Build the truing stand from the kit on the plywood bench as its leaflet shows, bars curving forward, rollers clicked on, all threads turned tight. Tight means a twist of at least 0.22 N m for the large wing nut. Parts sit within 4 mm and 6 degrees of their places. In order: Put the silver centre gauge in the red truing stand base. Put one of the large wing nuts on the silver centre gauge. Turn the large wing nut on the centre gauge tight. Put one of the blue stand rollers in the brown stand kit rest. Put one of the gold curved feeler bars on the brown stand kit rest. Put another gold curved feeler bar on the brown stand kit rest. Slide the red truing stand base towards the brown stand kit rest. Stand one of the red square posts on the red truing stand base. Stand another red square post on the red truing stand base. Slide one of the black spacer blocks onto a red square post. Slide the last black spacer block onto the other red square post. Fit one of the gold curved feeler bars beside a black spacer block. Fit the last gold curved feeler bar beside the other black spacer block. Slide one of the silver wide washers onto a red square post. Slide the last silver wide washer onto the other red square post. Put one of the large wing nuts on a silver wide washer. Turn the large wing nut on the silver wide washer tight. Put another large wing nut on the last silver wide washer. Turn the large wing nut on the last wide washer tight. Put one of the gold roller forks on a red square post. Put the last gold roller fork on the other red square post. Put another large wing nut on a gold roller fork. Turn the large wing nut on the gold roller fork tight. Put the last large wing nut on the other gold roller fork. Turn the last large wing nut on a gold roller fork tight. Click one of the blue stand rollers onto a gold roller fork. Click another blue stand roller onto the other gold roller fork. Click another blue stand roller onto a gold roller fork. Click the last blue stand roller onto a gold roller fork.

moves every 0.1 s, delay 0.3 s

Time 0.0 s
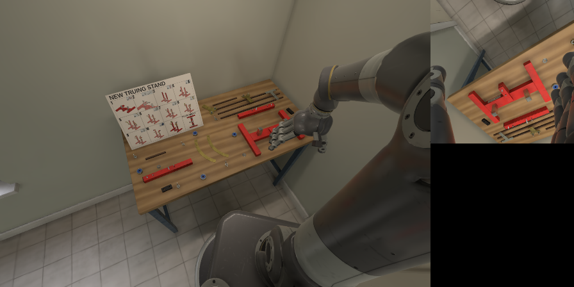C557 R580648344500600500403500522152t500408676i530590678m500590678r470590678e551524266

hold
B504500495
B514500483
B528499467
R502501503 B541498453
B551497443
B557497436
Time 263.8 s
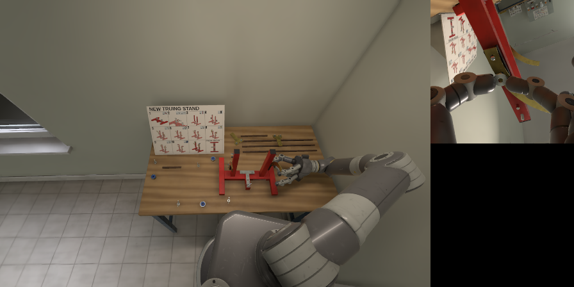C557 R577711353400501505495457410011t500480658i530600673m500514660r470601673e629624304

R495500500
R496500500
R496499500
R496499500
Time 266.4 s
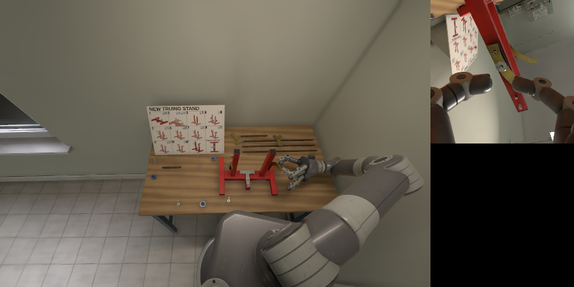C557 R585711353400502505495457410024t500475658i530624657m500523660r470621660e630626302

R505497500521501494500m500505500
R504494503531501490500
R502491506538501487500
R500487509540500486500e511473476
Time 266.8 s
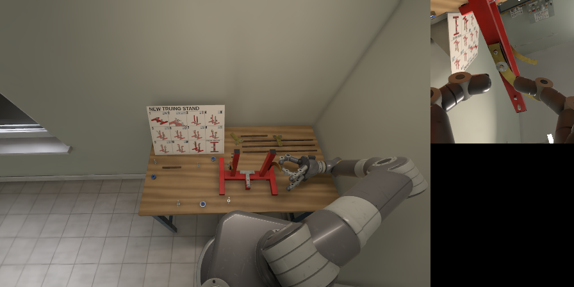C557 R585711353400503506494464407030t500472658i530625657m500526660r470625657e631626300

R497483511540498485500e510473475
R492481514540496483500e506469480
R488480516539494482500e504471482
R484478518537492482500e502472483
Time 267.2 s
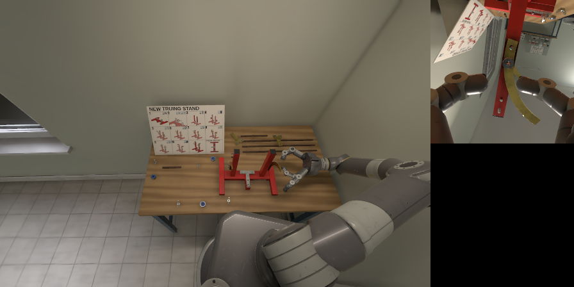C557 R586707356402516512491519402035t500470658i530625657m500528660r470624657e635616292

R481477518537491482500e500473486
R478477519536489481500e498473489
R474477520535487480500e497475491
R470478521534485479500e495477496
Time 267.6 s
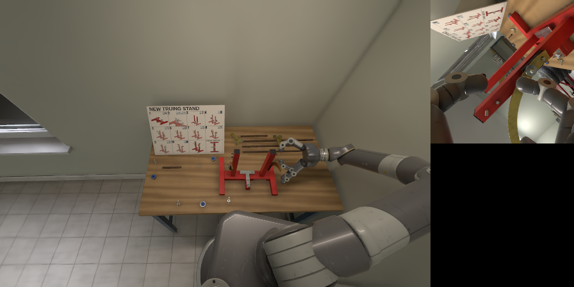C557 R581699363407533518512571431035t500469658i530625657m500528660r470624657e637604283

R468479520533483479500
R465481519532481479500
R461483518531480479500
R458486517529478479500
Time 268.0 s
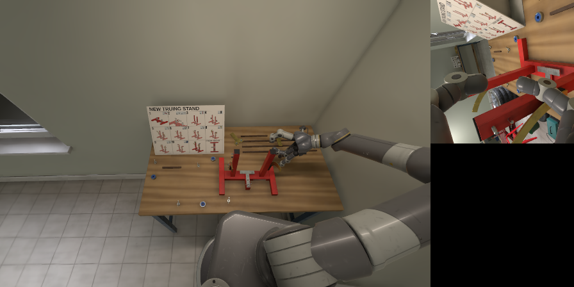C557 R570690372416550522547587483035t500469658i530625657m500528660r470624657e636593280

R457489515527476478500
R455493514526475478500
R453496512525473479500
R452501509523471479500e464476534
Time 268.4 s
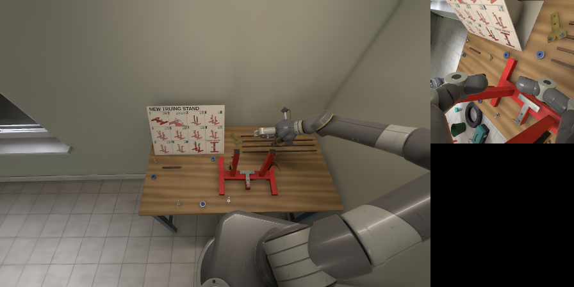C557 R554682380427564524568562539035t500469658i530625657m500528660r470624657e630583286

R452506506521470478500e456475536
R451511503519469478500
R452514501517468479500e446480536
R455518499515468481500e446487534
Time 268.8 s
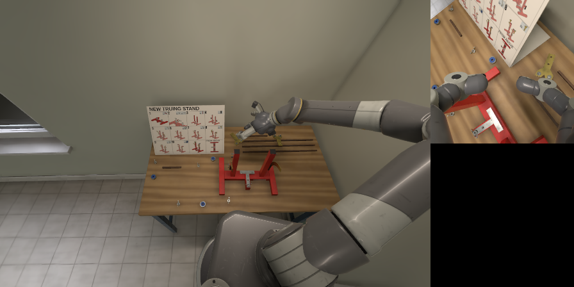C557 R534681386441577524555517582035t500469658i530625657m500528660r470624657e617572300

R459522496513469482500e445490531
R461526493511468482500
R461529491510467483500
R462534490509466483500
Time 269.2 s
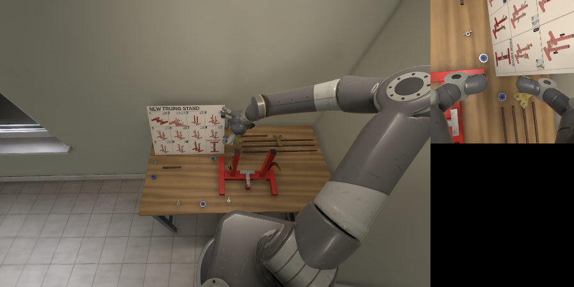C557 R513688387456587520508482598035t500469658i530625657m500528660r470624657e595564316

R464539487508463483500
R467542485506461483500
R471544484504461484500
R476544484502460486500e460534521
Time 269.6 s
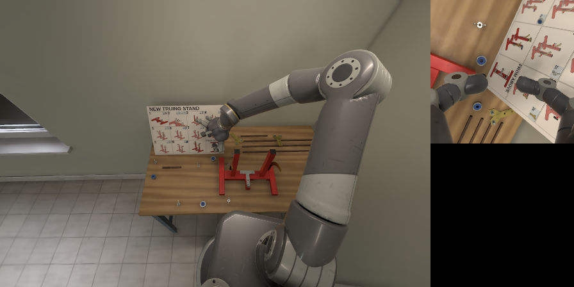C557 R496701383470594515453472584035t500469658i530625657m500528660r470624657e571566329

R480542484501459487500e466536518
R486536487500462489500
R491527491499467491500
R495517495498475493500
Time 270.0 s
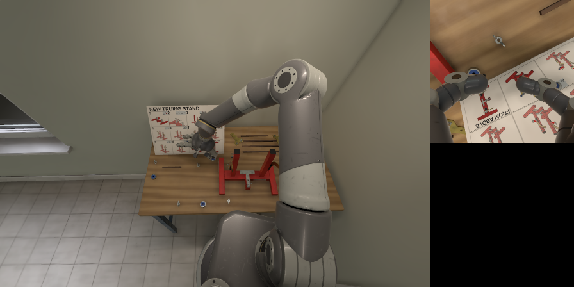C557 R483721376486599507409484538035t500469658i530625657m500528660r470624657e551578340

R498509498498483495500
R500504500499490498500
hold
hold
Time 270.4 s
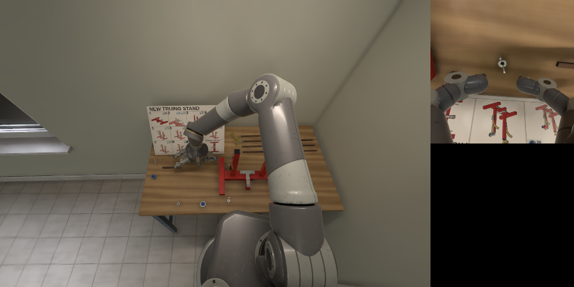C557 R479733372498600501401498488035t500469658i530625657m500528660r470624657e540590344

hold
R500500500500500500500
hold
hold
